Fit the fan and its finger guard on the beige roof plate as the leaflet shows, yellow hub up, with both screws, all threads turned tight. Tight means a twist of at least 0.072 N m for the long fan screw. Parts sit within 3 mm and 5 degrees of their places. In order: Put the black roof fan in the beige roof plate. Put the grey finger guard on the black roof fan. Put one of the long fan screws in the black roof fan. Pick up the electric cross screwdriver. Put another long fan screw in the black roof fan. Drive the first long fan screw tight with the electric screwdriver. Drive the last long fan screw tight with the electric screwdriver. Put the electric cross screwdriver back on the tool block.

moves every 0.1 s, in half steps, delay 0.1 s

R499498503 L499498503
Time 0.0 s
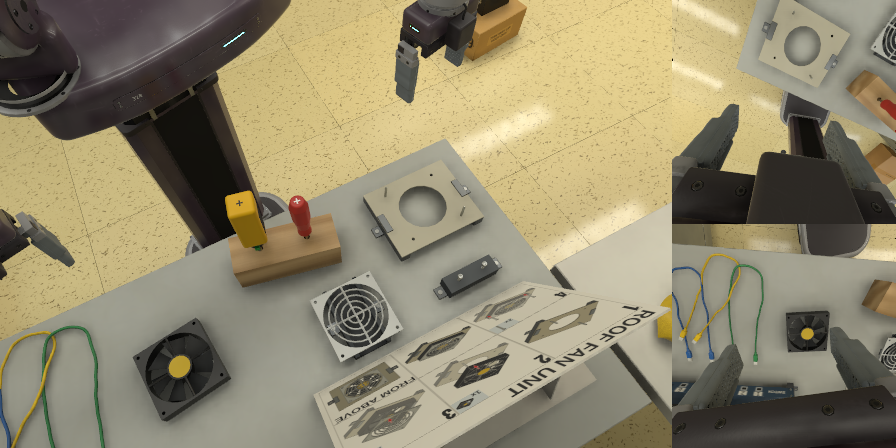C562 R398635303500600501575500567094e395519340 L529633382499600501425500434094e496519406

B503505501
B510516504
R504498503 B518528508
B523537511
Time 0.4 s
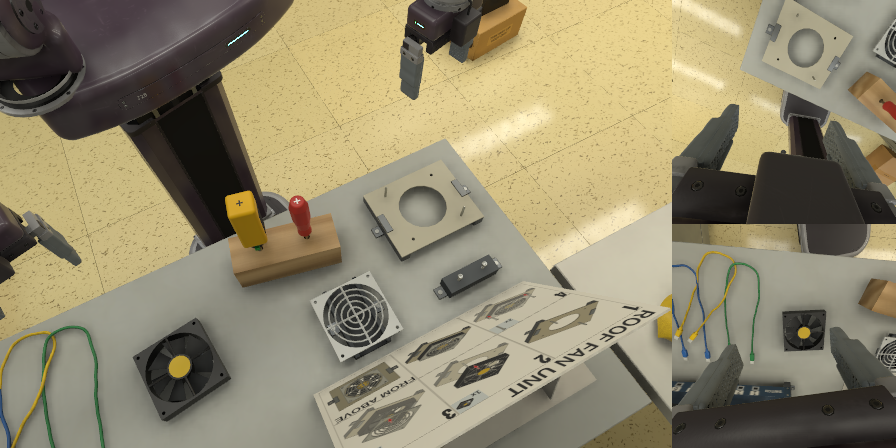C562 R404635304501600501574499567094e403519342 L534632384500600501426501433094e504519408

L515506503 B524538511
B520531509
B511518505
hold
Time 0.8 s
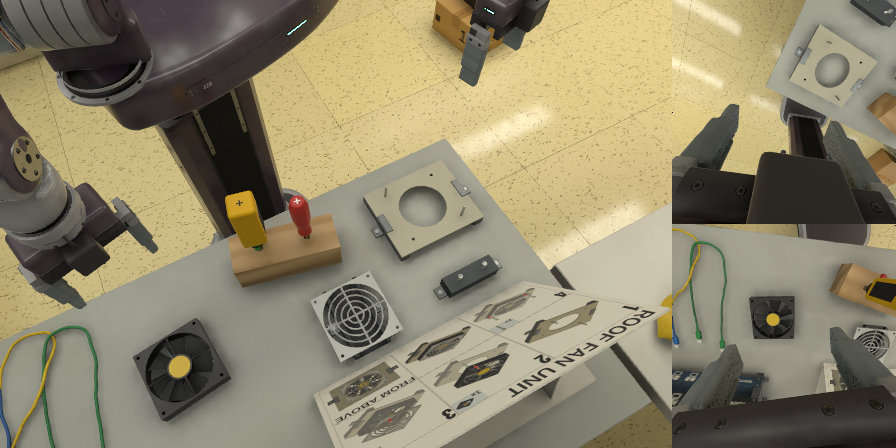C562 R427634307499600501572501569094e420519344 L555634390498600501428499431094e518519413

hold
hold
hold
hold
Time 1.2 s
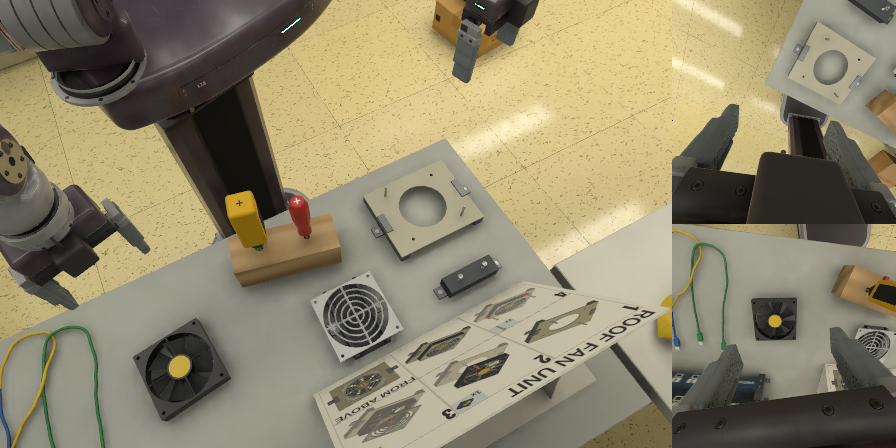C562 R422635307500600501572499569094e419519344 L550632390500600501428501431094e518519413

hold
hold
hold
hold
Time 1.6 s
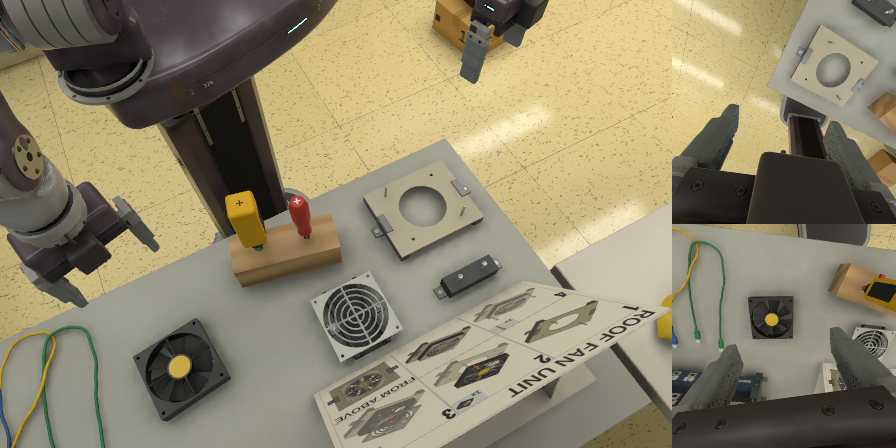C562 R425635307500600501572500569094e420519344 L552633390499600501428500431094e518519413

R495506496500498500460 L499502498500502500500
R501530490500488500460 L520524498500516500500
R505558479500476500476 L538546495500530500500
R505580472500468500500 L548558492500536500500
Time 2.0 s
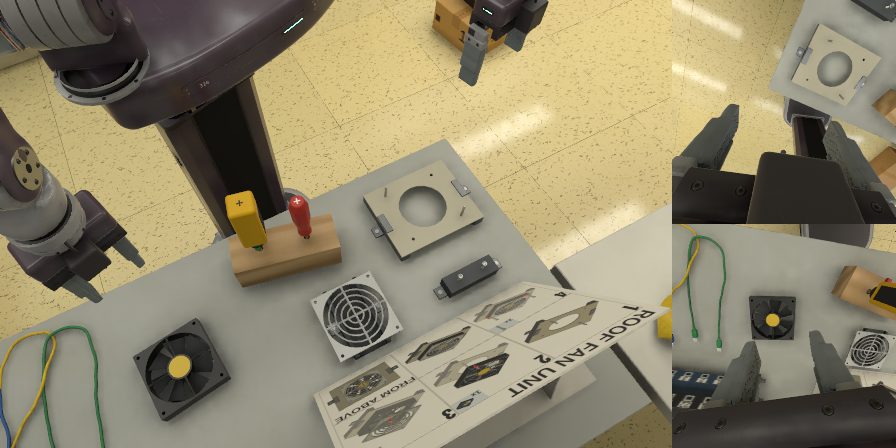C562 R424641305500600501566499575052e420523337 L555638390499600501420500439094e523523411

R502590467500464500500 L550560491499538498500
R500598466498464501500 L548560492501540497500
R500598466497466499500 L545556494501538497500
R500600466497466499500 L545558496499538498500
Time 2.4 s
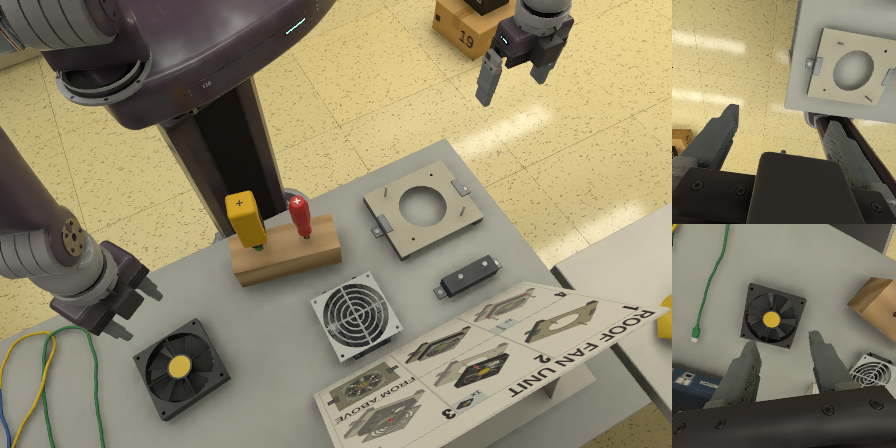C562 R425661298500600501544499590052e422538320 L566651389499600501407499464094e535534406

R500600466497468499500 L547558495499538498500
R501598468497470499500 L547558495498538496500
R501590472497472499500 L546558493498538496500
R499574482497482499500 L541552496499536498500
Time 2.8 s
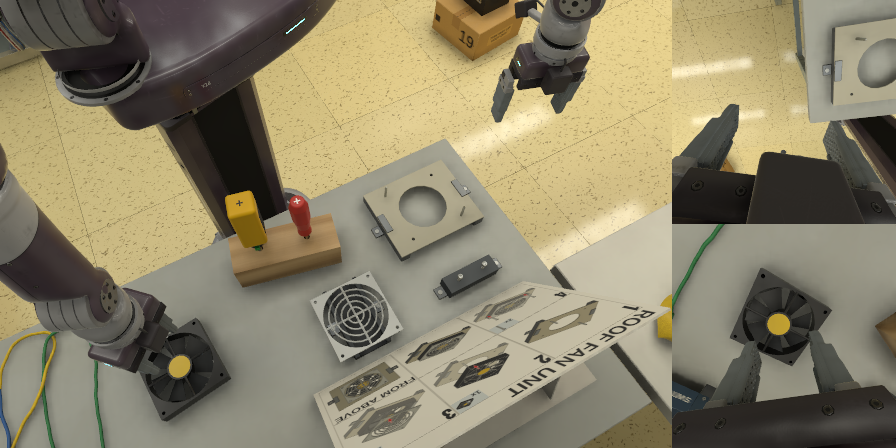C562 R425682291500600501523499597052e423557308 L576664387499600500400499492094e544546404

R500556491497492499500 L535544497501530497500
R498532496 L520526498501518497500
hold
hold
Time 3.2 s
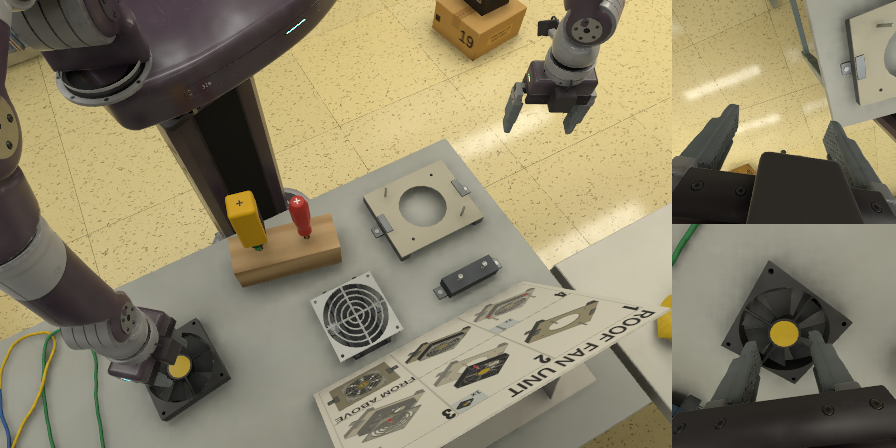C562 R425690290500600500519500598052e423564306 L581670387500600501400500506094e548553404

R498500501500500500500
hold
hold
R497500499
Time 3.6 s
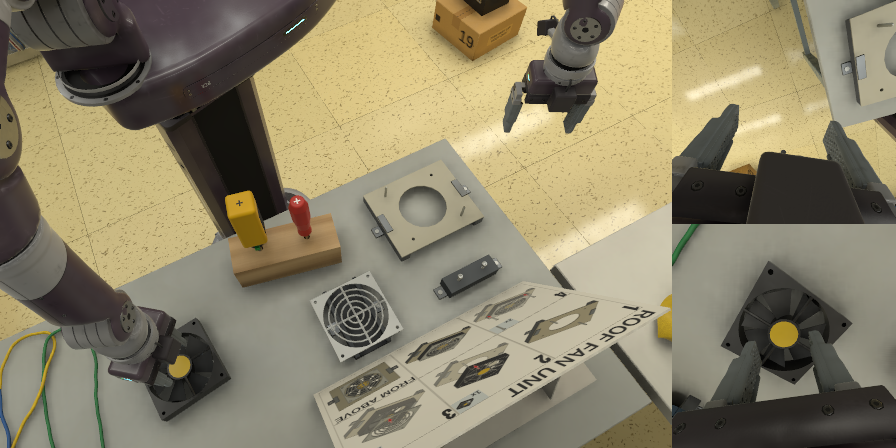C562 R425690290500600500519500598052e423564306 L581670387500600500400500506094e548553404

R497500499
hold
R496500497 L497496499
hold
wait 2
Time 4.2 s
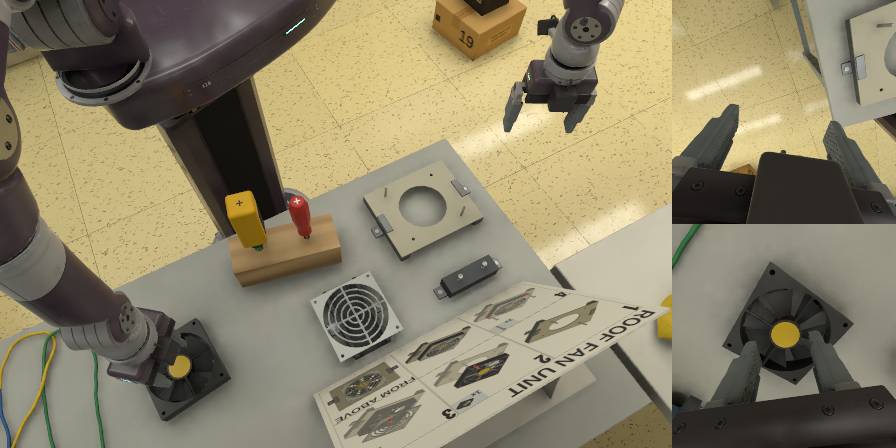C562 R425690290500600500519500598052e423564306 L581670387500600500400500506094e548553404

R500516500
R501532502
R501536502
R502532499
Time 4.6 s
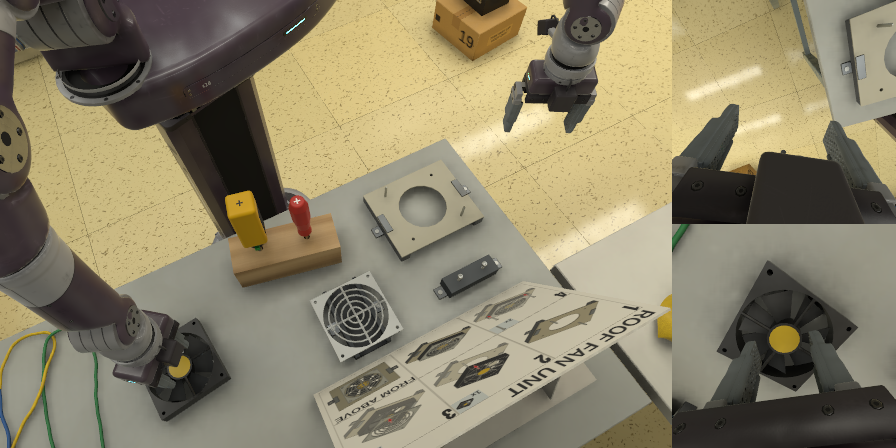C562 R425695290500600500519500598052e423569304 L581670387500600500400500506094e548553404

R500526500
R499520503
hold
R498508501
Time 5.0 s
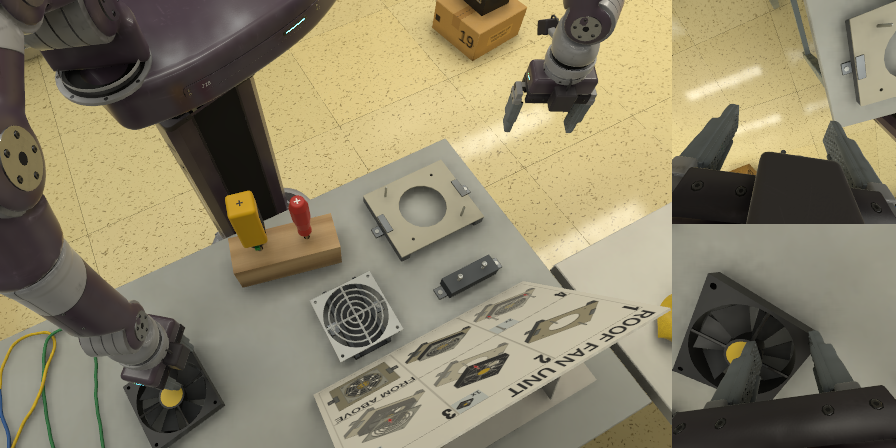C562 R426698290500600500519499598052e424573303 L581670387500600500400500506094e548553403

hold
hold
R498492501
R498476501
R499466498
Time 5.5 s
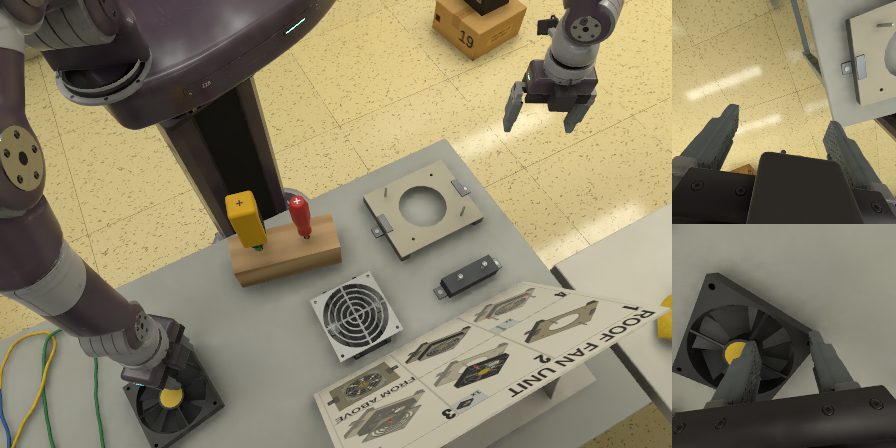C562 R426697290500600501519499598052e424570304 L581670387500600500400500506094e548553404

R498468501
R497482499
R497494499
hold
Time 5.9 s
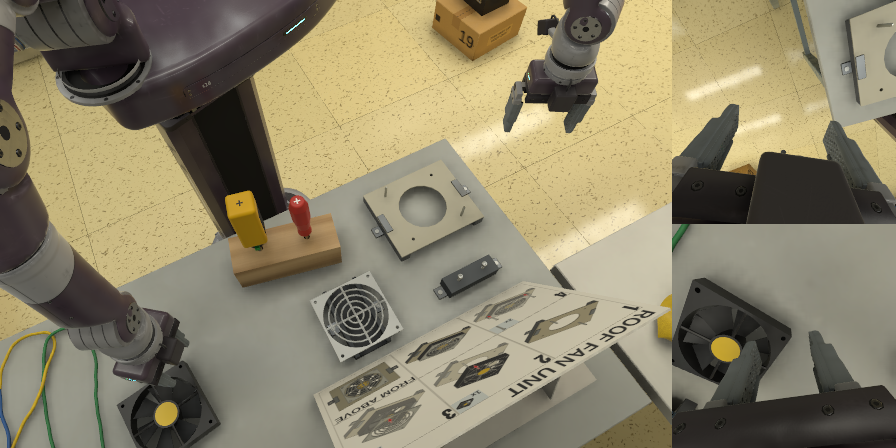C562 R426692290500600500519500598052e424566305 L581670387500600500400500506094e548553404

hold
R498502483500498500500
R494506464
R491508450500498500500
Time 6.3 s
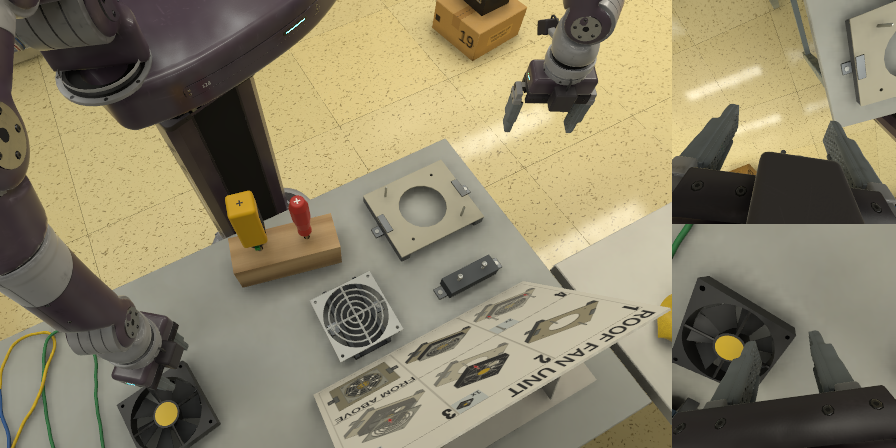C562 R426692288500600500519500598052e424567305 L581670387500600500400500506094e548553404

R491508446500496500500
R492508443
R492510447498498501500
R492516461498498501500
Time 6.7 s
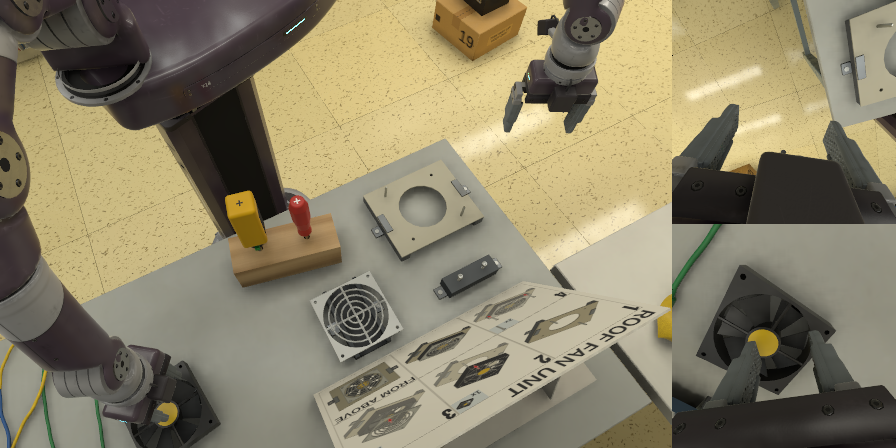C562 R424694277500600501517499599052e422571302 L581670387500600500400500506094e548553404

R495522473
R497524486
R498520496
hold
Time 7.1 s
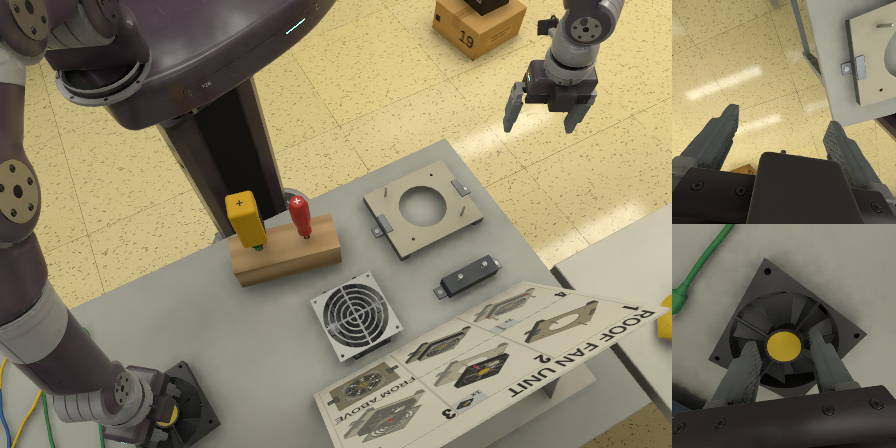C562 R423699272500600500516500599052e421577299 L581670387500600500400500506094e548553404

hold
hold
hold
R499500498500500500460
R499500498500500500460
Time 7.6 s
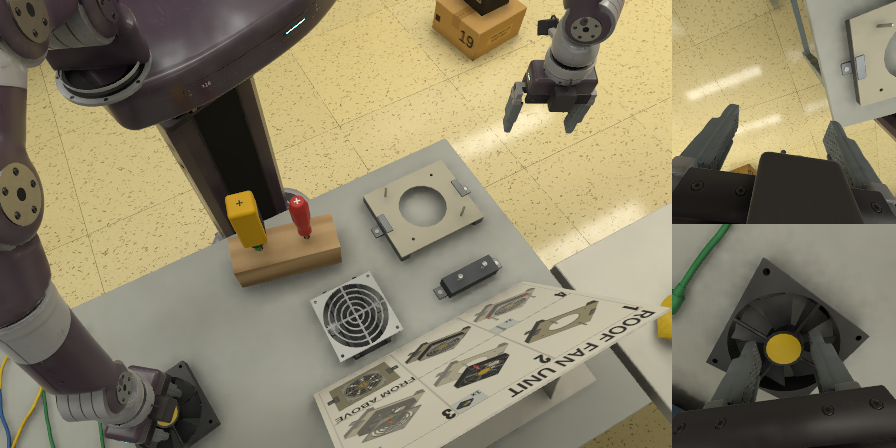C562 R423699272500600500516500599052e421578299 L581670387500600500400500506094e548553404

R498500501500500500460
R498500501499500498490
R498484501499500498490 L498498501500508500500
R497452499500500500490 L498498501500522500500
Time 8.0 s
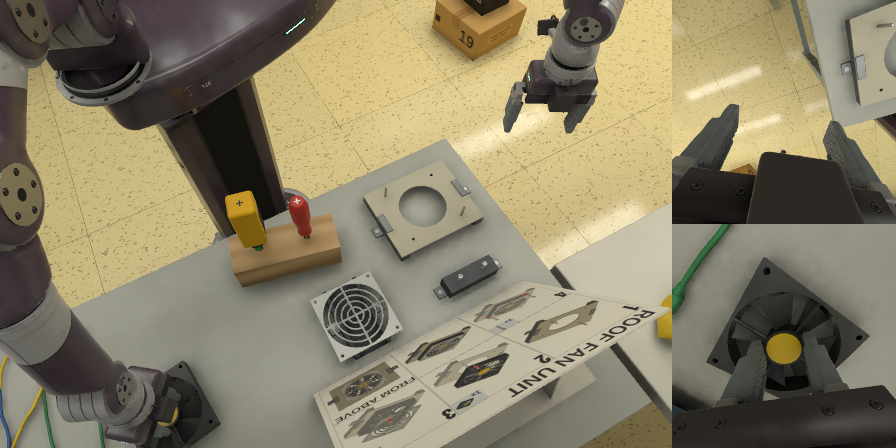C562 R423699272500600500516500599041e421577300 L581670387500600500400500507094e548553404

R509428504 L498498501500532500500
R532420517 L498498501500534500500
R559434529502502499500 L500500500499534498500
R582456537 L500500500499534498500
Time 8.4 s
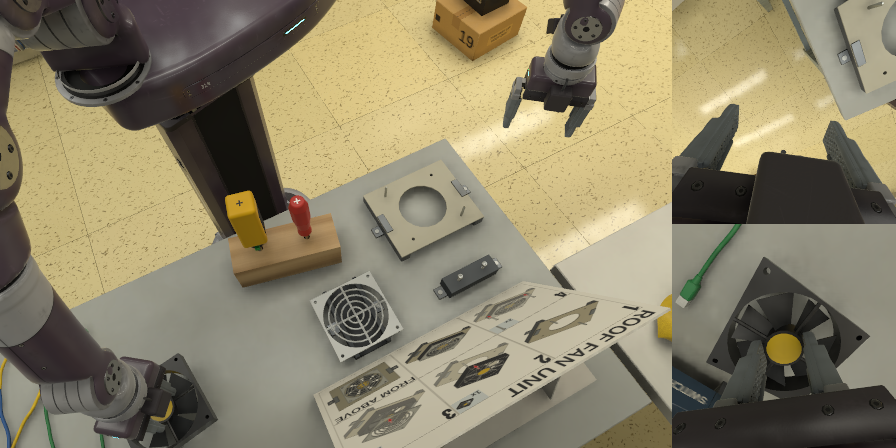C562 R428685274500600499516501599041e426563304 L581669387500600500404500529094e548553404

R595474544502502499500 L497500499500534500500
R598480547502504499500 L497498499500534500500
R598480547 L497498499500534500500
R598480547501504497500 L498498501500536500500
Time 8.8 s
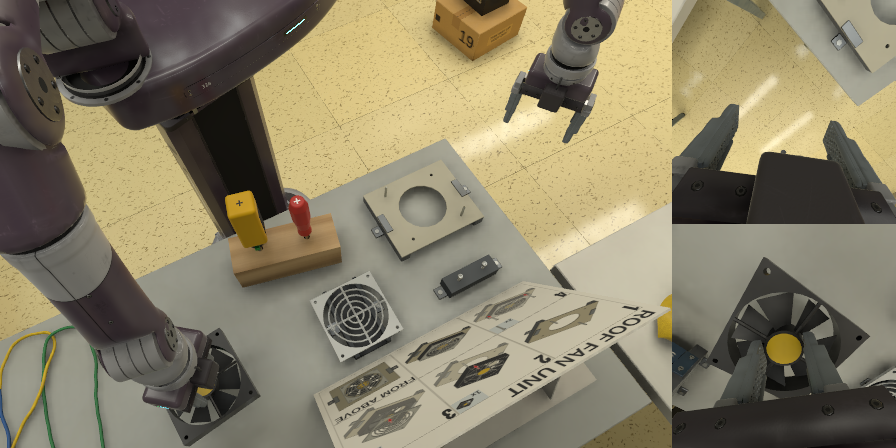C562 R448679283499600500519501598041e440557310 L581670387500600500415500553094e548553404

R597480547 L498498501500536500500
R596482550501504497500 L497498499500534500500
R595484553 L496498500499534498500
R592486559502502499500 L496498500499534498500
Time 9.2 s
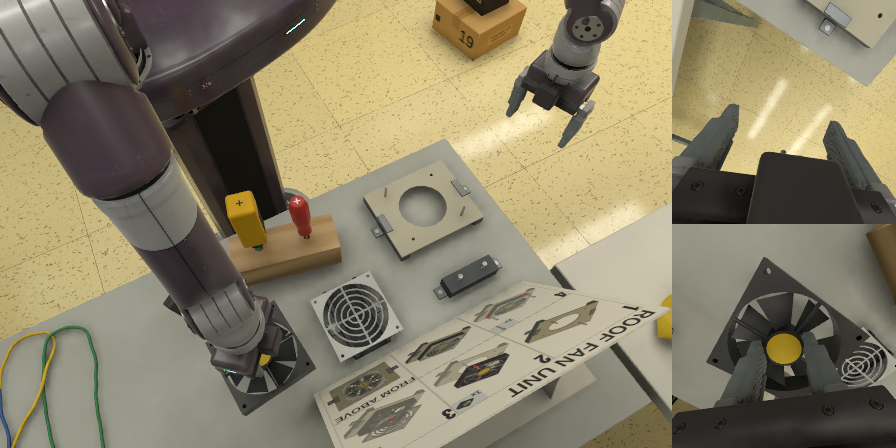C562 R469675292500600499521501598041e454555319 L581670387500600500432500573094e548553404

R589488563502504499500 L497498499502534499500
R587492567 L497498499502534499500
R582494571503504496500 L496498500500526500500
R578496576 L496498502500512500500
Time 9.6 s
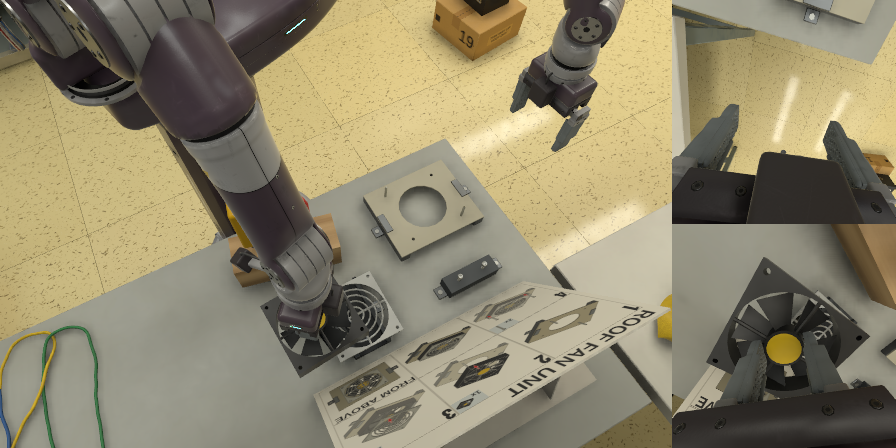C562 R488673306499600499523501597041e465554329 L581670387500600500453500588094e547553404

R575500580502502499500
R573502583502504499500 L497498499
R568504586
R564508588501502497500
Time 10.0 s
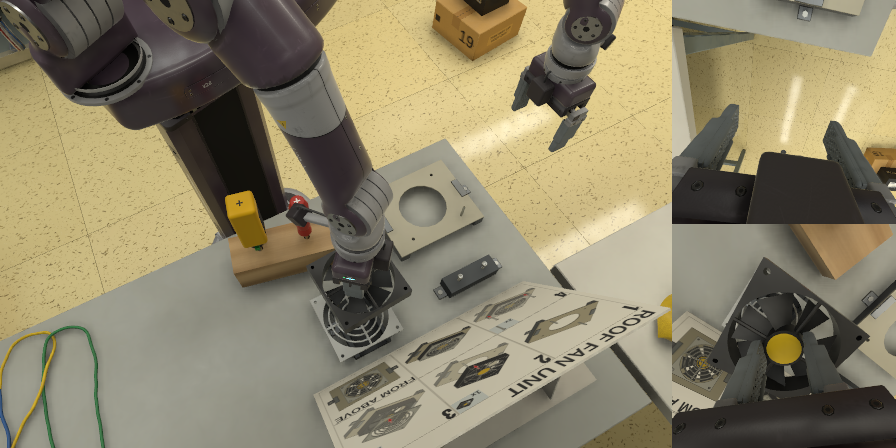C562 R504674322500600499526501596041e475556340 L581670387500600500455500589094e547553404

R562508592502504499500
R558510594502504499500
R557510592
R555512593501502497500
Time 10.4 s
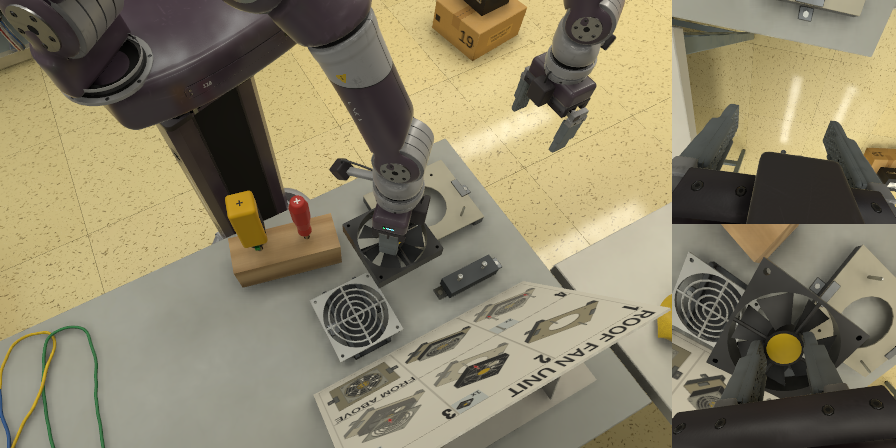C562 R516676339500600499528501596041e481559350 L581670387500600500455500589094e547553404

R554512591502504499500
R551510586502504499500
R542512573
R529520553
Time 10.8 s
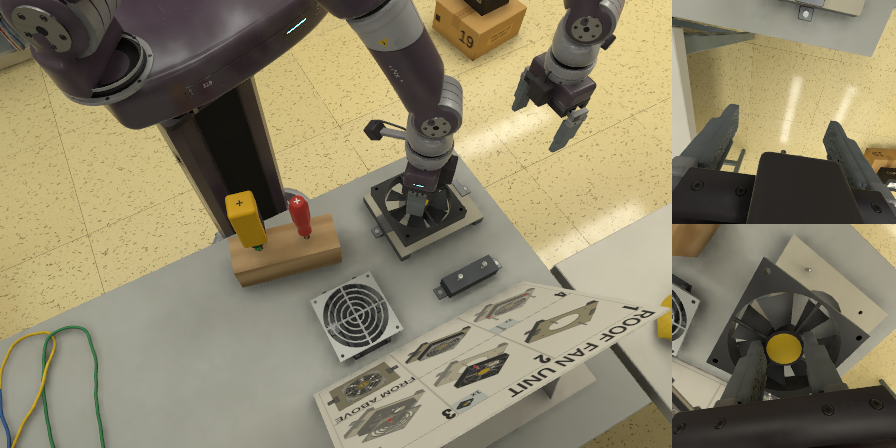C562 R529679359500600499531501595041e488566365 L581670387500600500455500589094e547553403

R516518530
hold
R499500503
hold
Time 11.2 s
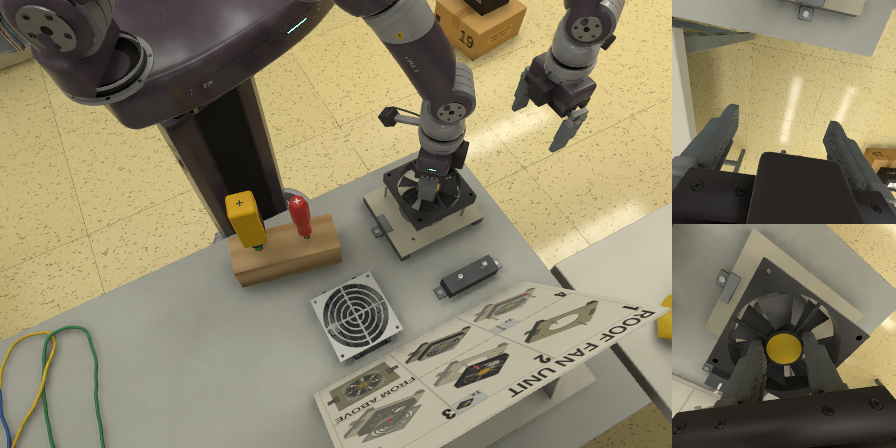C562 R533682365500600500531500595041e489570367 L581670387500600500455500589094e547553403

hold
hold
hold
R498496501
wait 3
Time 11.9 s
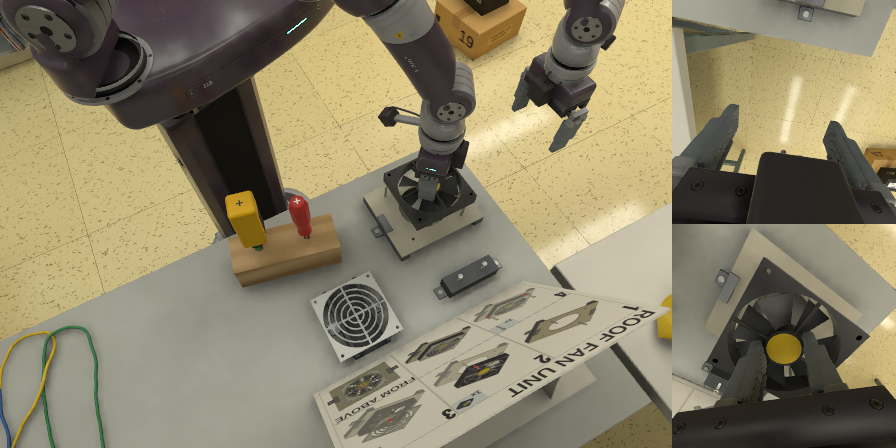C562 R533682365500600500531500595041e489570367 L581670387500600500455500589094e547553403

R496500500
R495504498500502500500
R493506499
R492508498
R492508498
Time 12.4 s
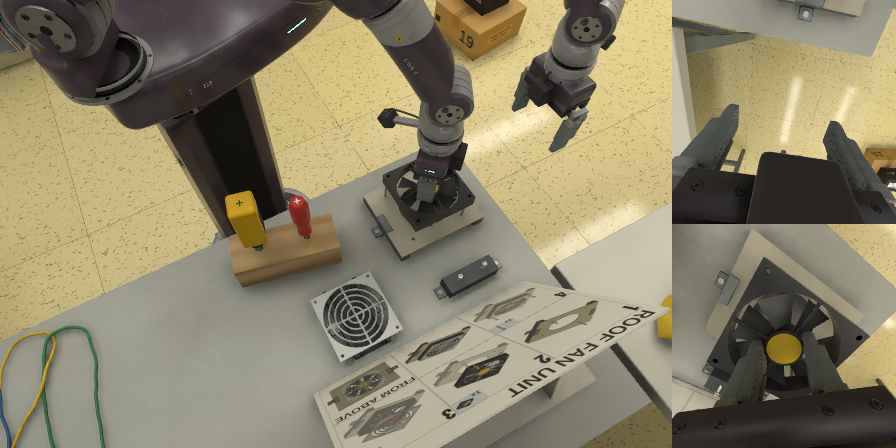C562 R532683365500600500532500595041e489570367 L581670387500600500455500589094e547553403

R495510498
R496510500
R496508500
R497508499
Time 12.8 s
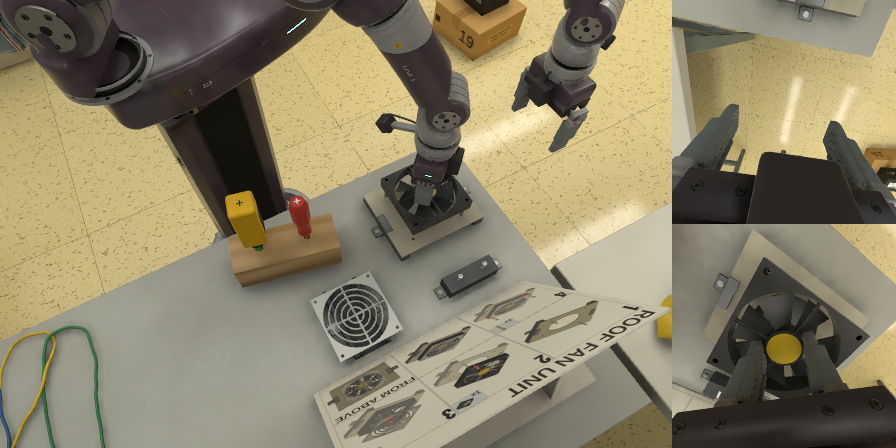C562 R532686364500600500532500595041e490573367 L581670387500600500455500589094e547553403

R497508499
R496510502
R496508502
R498510501
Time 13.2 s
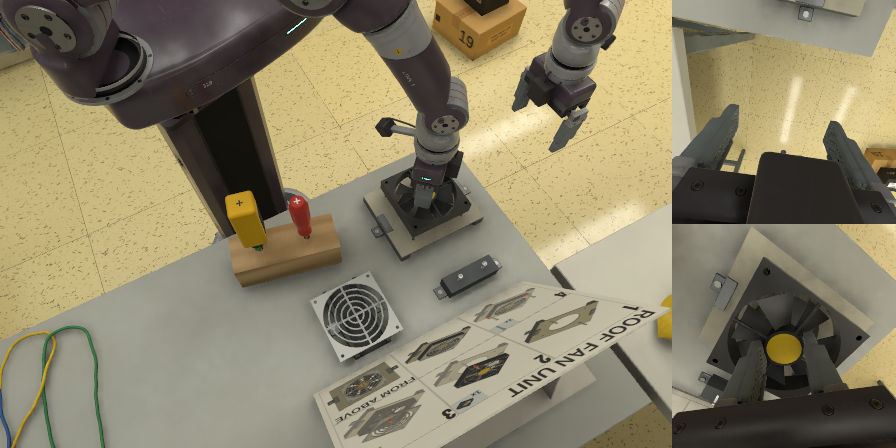C562 R532688364500600499531501595041e490574367 L581670387500600500455500589094e547553403

R497510499
R496510500
R496508502
R498508501
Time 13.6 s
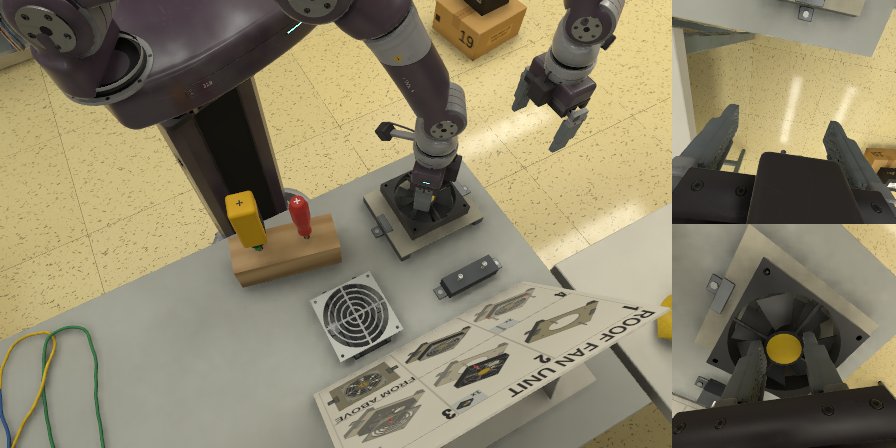C562 R532691364500600500531500595041e490577367 L581670387500600500455500589094e547553403

R498508501
R497508499
R497508499
R498506501
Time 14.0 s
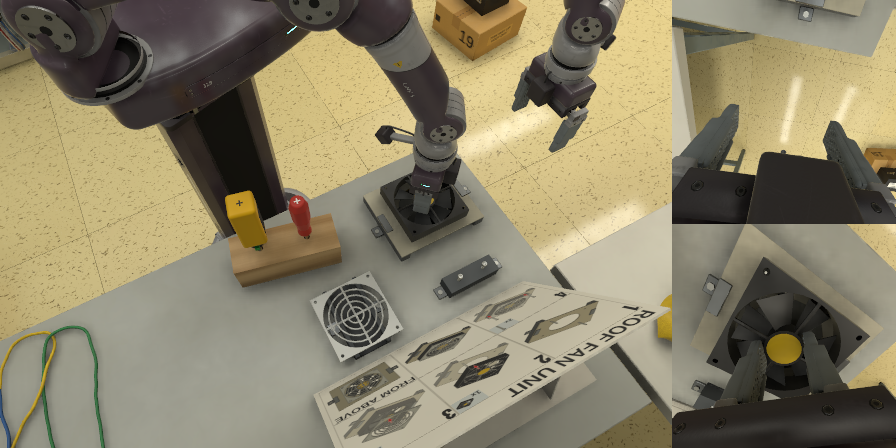C562 R532693364500600500532500595041e491579367 L581670387500600500455500589094e547553403

R496502502
hold
hold
R496500500502500499510
R496498500502500499505
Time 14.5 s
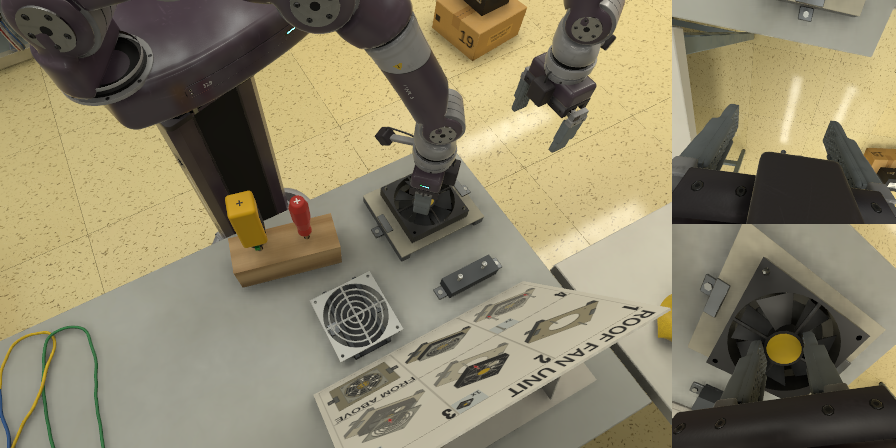C562 R532694364500600499531501595041e491580367 L581670387500600500455500589094e547553403

hold
hold
hold
hold
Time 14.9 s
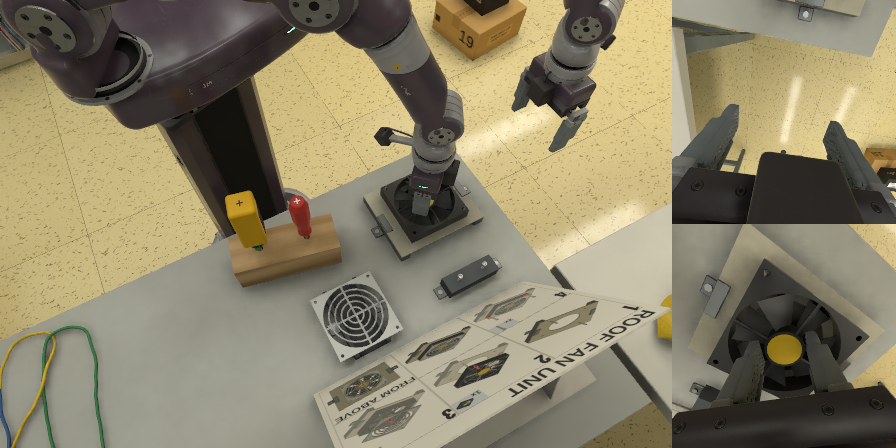C562 R532694364500600500531500595046e491580367 L581670387500600500455500589094e547553403

R495474487500498500500 L474504478
R491454466500494500500 L452512453
R484462433500486500500 L435516435
R476486406498476501540 L427518426
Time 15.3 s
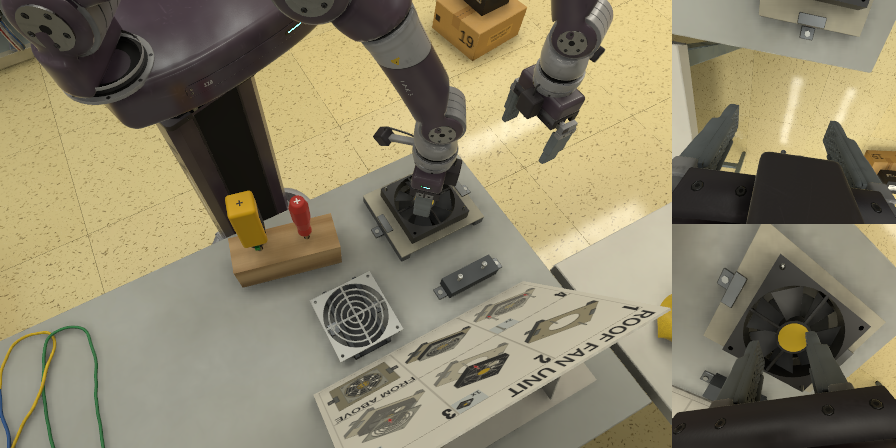C562 R531688360501600500528500596046e490575364 L575672380500600500455500589094e545553400

R474498394498472501540 L423520421
R471502393500472500540 L424522423498500501500
R465502394498472501515 L424522423
R456500399498472501500 L424520423
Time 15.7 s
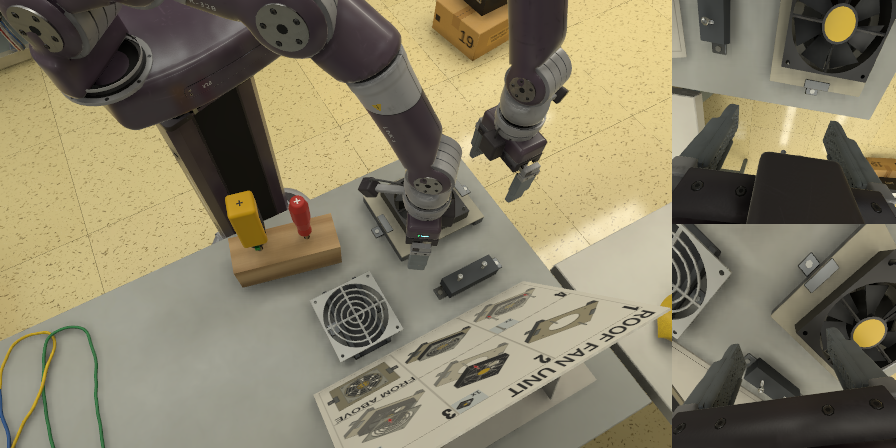C562 R524688335500600501506499600093e486573347 L557677362500600500455500589094e534557384

R441500405498472501500 L421520422
R430500413497472499500 L421520422
R418500422497472499500 L421520422
R409502434498472501500 L423520421
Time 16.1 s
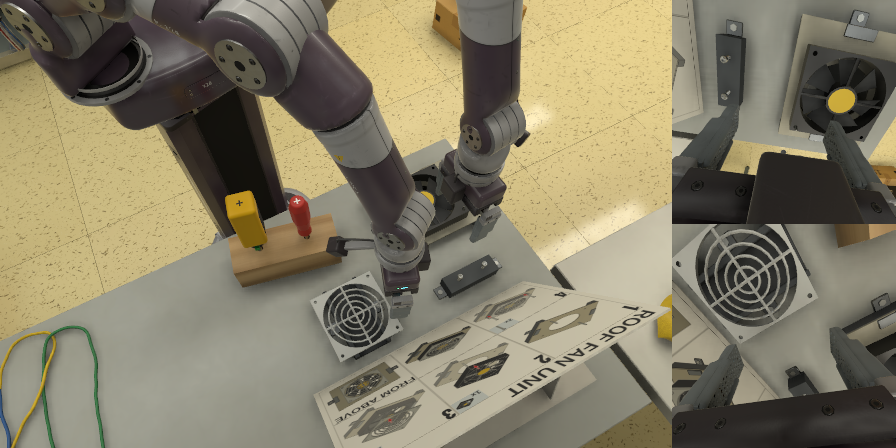C562 R510688316501600500485500599093e478571334 L541682346501600501455500589094e523562373

R404502445498472501500 L424520423
R399500453498472501500 L424522423
R399500457498472501500 L427520426
R405502461499476503500 L431520433496502502500
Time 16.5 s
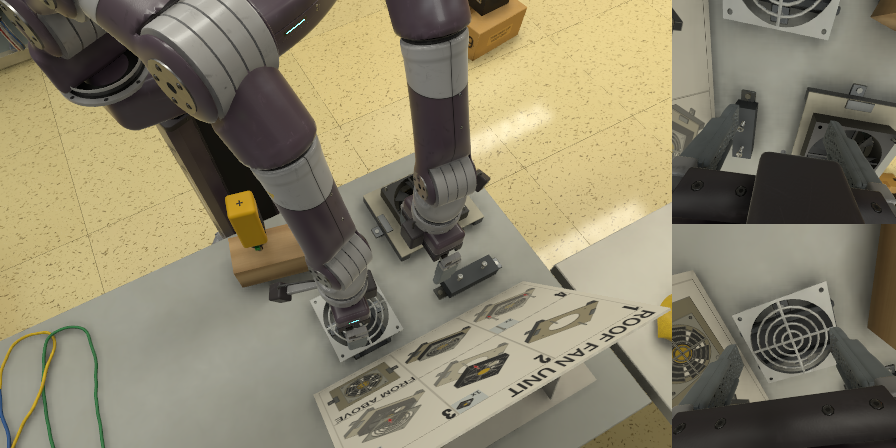C562 R490688306501600500465500594093e468567324 L525687330501600501455500589094e511570365

R427508471499482503500 L446520447
R451514481498488501500 L465522465498500501500
R475510491498494501500 L483514482
hold
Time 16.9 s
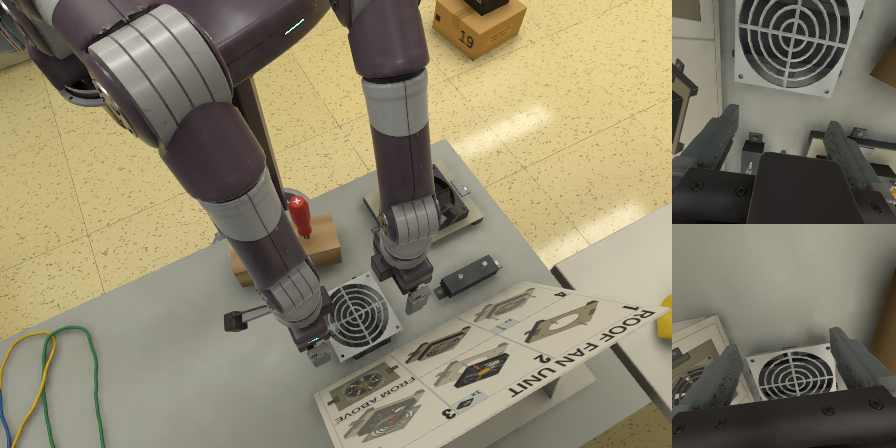C562 R479690301501600500456500590093e462568320 L517691322500600500455500589094e506577361

L500500500
hold
R498502501
R502510504 L497508499
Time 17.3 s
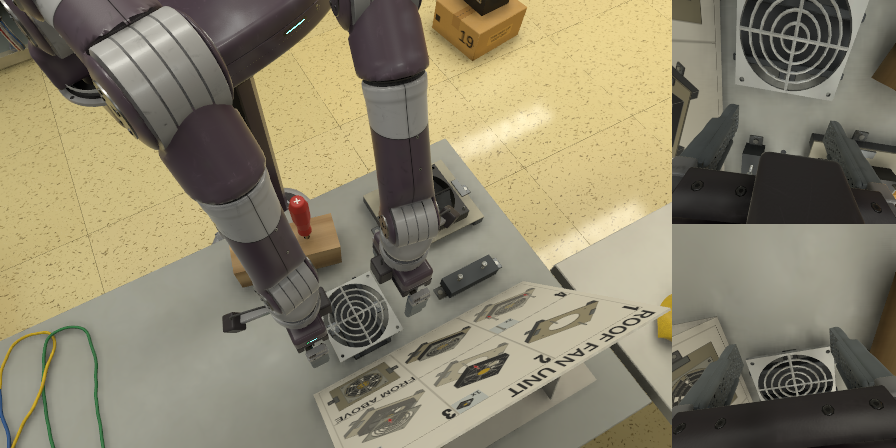C562 R479691301500600500456500590093e462568320 L517691322500600500455500589094e506577361

R507520505 L496520497
R510526506500498500500 L498528496
R510528506 L497530495
R507526505 L498528496
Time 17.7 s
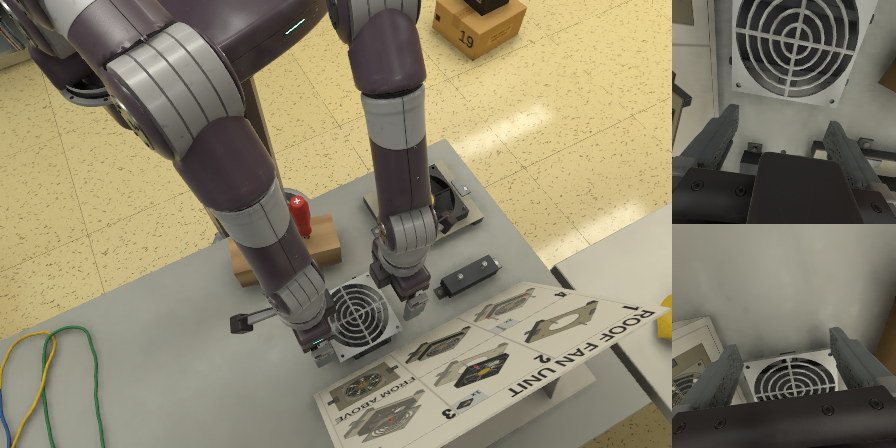C562 R481696302500600500455500589093e465573320 L517697321500600500455500589094e506583361

R504526503 L496524497500498500500
R501522502 L497520499
R499514503 L497514499
R501506502 L496508500
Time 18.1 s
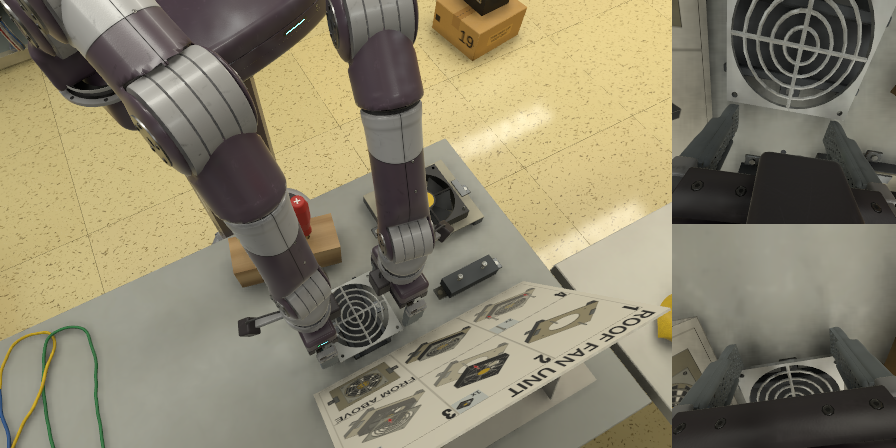C562 R482701303500600500455500589093e466578320 L517701321500600500455500589094e506588360

R504502503 L492502498
R507500505 L489500497
R507500505 L489498497
R508498507 L488498495
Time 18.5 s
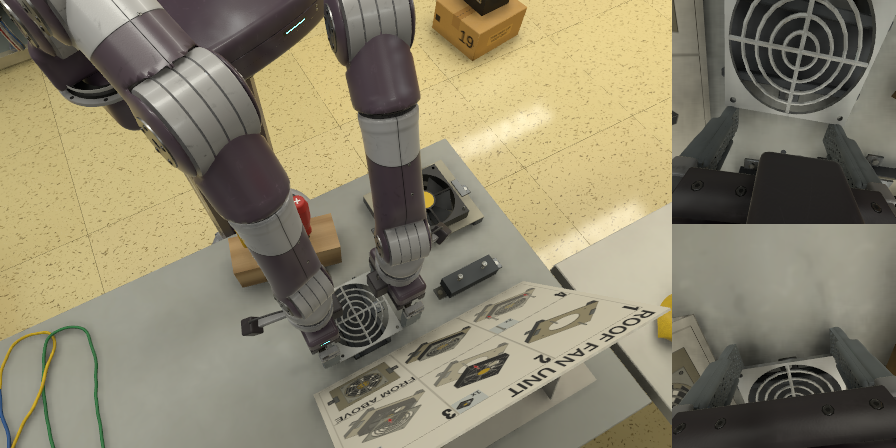C562 R482701303499600500455500589093e466578320 L516702321501600500455500589094e505588360

R512500505 L486498492
R512500505
L486500492497500504500
hold
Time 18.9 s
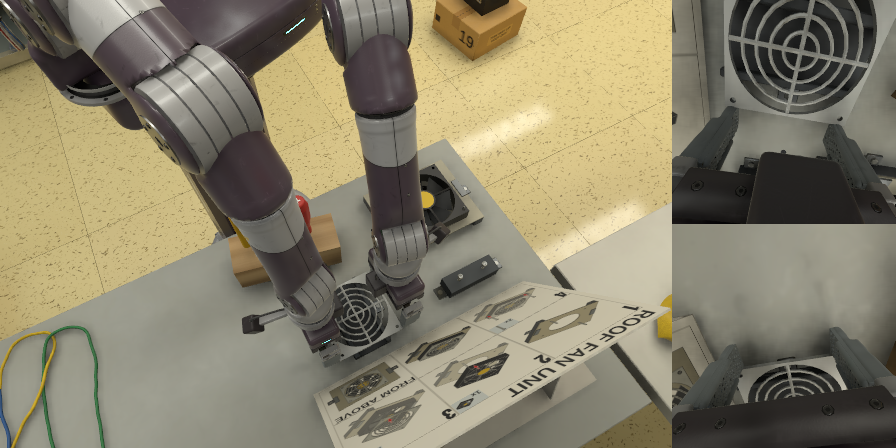C562 R482701304498600499455500589093e467578320 L516702321502600501455500589094e504588360

hold
R512480505 L486480492
R513460507 L487460493
R516444509 L489442497
